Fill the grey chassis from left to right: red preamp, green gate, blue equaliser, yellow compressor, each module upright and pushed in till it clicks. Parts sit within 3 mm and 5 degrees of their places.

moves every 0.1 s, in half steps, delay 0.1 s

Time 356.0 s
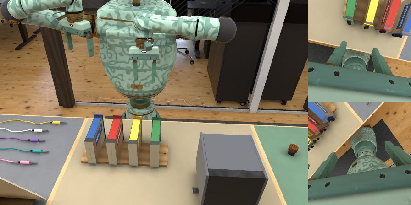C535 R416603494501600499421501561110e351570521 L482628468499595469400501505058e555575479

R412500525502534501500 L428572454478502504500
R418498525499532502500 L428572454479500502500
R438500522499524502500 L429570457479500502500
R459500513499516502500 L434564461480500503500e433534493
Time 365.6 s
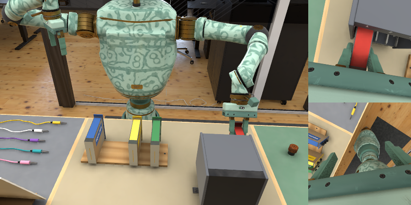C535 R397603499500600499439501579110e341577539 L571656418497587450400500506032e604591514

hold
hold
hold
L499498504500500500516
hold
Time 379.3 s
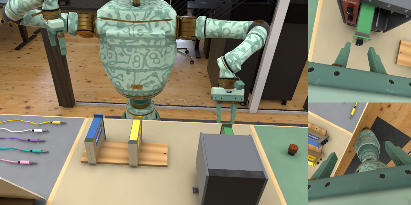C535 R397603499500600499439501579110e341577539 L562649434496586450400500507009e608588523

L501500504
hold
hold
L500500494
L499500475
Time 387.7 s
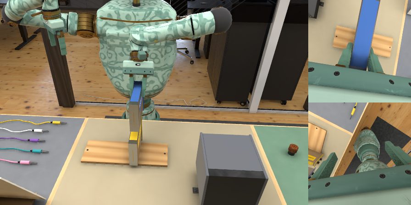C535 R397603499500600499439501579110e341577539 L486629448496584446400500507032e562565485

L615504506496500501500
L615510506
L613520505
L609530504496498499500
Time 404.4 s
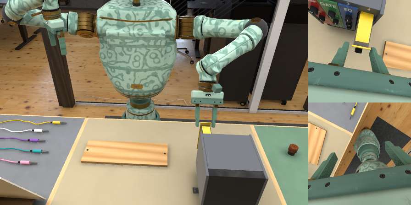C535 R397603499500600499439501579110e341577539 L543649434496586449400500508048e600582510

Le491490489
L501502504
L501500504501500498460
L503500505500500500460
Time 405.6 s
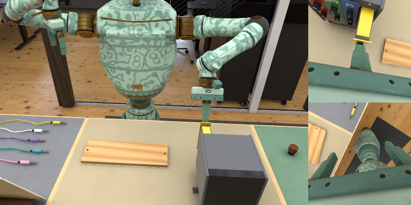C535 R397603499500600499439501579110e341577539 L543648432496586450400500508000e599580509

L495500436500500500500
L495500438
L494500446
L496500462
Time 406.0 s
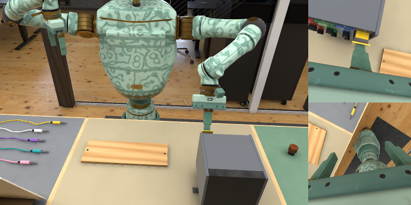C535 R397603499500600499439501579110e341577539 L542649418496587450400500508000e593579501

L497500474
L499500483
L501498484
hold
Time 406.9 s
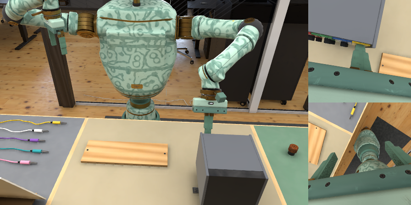C535 R397603500500600499439501579110e341577539 L542648415496588452400500507000e590579498

L502500521496500501540
L506496554498500499540
L509484586498500499540
L508470596498500499540
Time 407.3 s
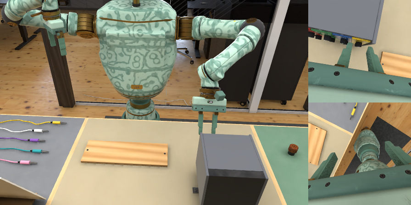C535 R396603498500600499439500579110e341577539 L542647421496587451400500508054e596579505

L507464593500500500540
L508460583502500501530
L506458573
L505466555
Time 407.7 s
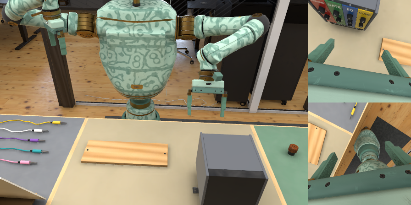C535 R397603499500600499439501579110e341577539 L543639439495586450400499508110e603578517

L504478537
L501490519
L500498508
hold
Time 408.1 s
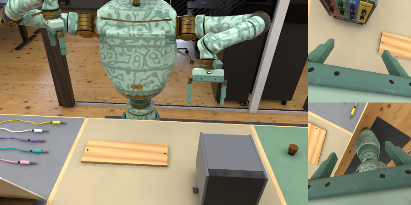C535 R397603499500600499439501579110e341577539 L544635445496586450400499508110e605578520

hold
hold
hold
L501502504
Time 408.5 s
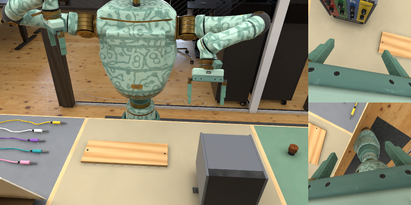C535 R397603499500600499439501579110e341577539 L544635445496587450400499508110e605578520

hold
hold
hold
hold
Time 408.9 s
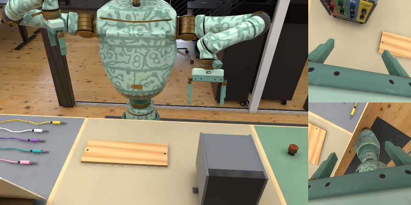C535 R397603499500600499439501579110e341577539 L544635445496587450400499508110e605578519

done
